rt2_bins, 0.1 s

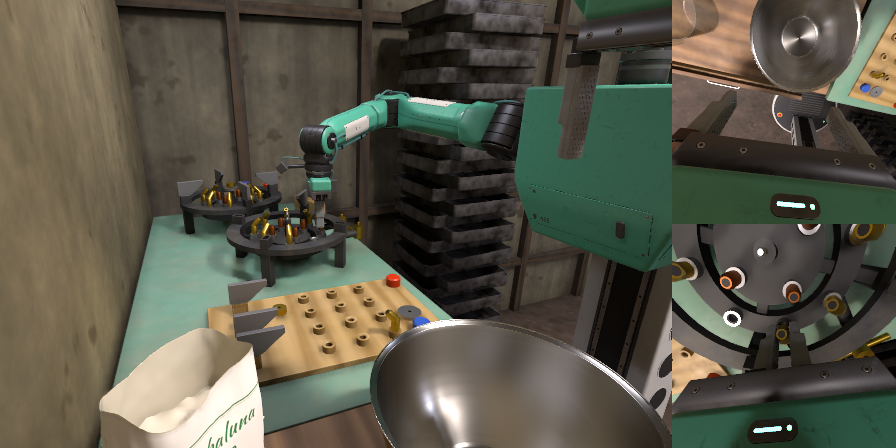R 490 -443 106, 0 0 -100, -25 -97 0, 14. L 507 277 377, 0 0 -100, 0 -100 0, 110. Base. Camera 828 445 420, -38 -87 -32, -92 40 0

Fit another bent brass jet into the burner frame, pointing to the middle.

0 128 128 127 128 128 128 255 128 128 128 128 128 128 0 128 128 128
